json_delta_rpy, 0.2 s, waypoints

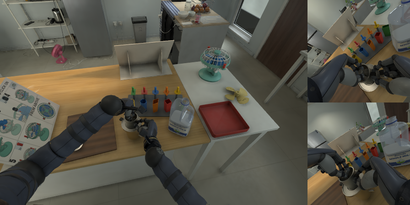R 521 160 1015, 42 80 -42, 88 -47 0, 2, tips 17 34 124, 16 57 125, 7 45 63, -10 43 56, -22 42 51. L 539 204 1038, 0 0 -100, -100 -3 0, 4, tips 18 -37 124, 27 -61 126, 6 -51 122, -10 -42 56, -22 -41 51. Base. Head 10 48. Camera 128 15 1622, 66 12 -74, 17 -98 0

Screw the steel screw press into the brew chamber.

{"right": {"position": {"x": 0.2, "y": -0.3, "z": -0.1}, "rotation": {"roll": -0.1, "pitch": 0.2, "yaw": 0.2}, "grip": 0.00, "thumb": {"thumb_x": 4.0, "thumb_y": 25.9, "thumb_z": -10.2}, "index": {"index_x": 4.6, "index_y": -24.9, "index_z": -11.8}, "middle": {"middle_x": 0.0, "middle_y": 0.0, "middle_z": -0.1}, "ring": {"ring_x": -0.1, "ring_y": 0.3, "ring_z": -0.2}, "little": {"little_x": 0.7, "little_y": -0.9, "little_z": 0.7}}, "left": {"position": {"x": -0.8, "y": -0.2, "z": 0.1}, "rotation": {"roll": 0.1, "pitch": 0.2, "yaw": -1.3}, "grip": 0.00, "thumb": {"thumb_x": -1.4, "thumb_y": -25.4, "thumb_z": -11.4}, "index": {"index_x": -6.7, "index_y": 21.6, "index_z": -8.8}, "middle": {"middle_x": 0.0, "middle_y": 3.0, "middle_z": -0.9}, "ring": {"ring_x": 0.4, "ring_y": 0.6, "ring_z": 0.8}, "little": {"little_x": 1.1, "little_y": 1.6, "little_z": 1.4}}, "base": {"forward": -0.3, "left": 0.0, "turn_left": 0.0}, "head": {"pan": -0.1, "tilt": 0.1}}
